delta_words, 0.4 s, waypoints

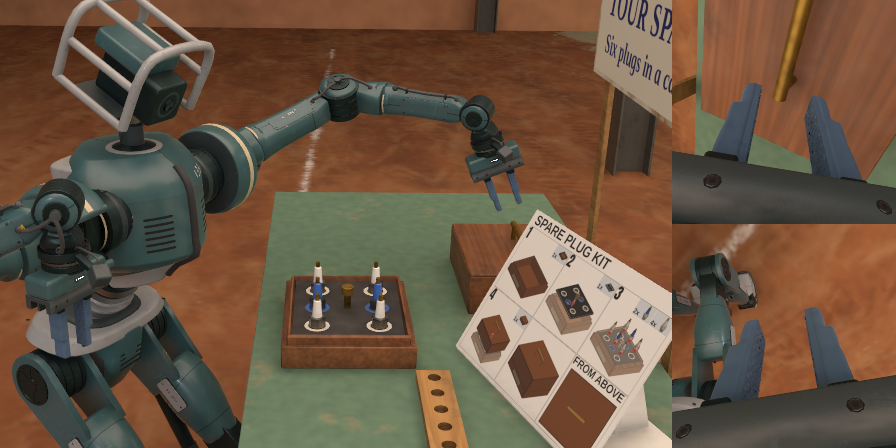R -367 630 1139, 0 100 0, -48 0 -88, 31. L 377 655 1826, 37 93 1, -93 37 -2, 34. Base. Camera 841, 0 36 93, 100 -1 0

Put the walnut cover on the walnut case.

R right 0 L right 17 down 46 near 25 cw 1 open 1 B500500500
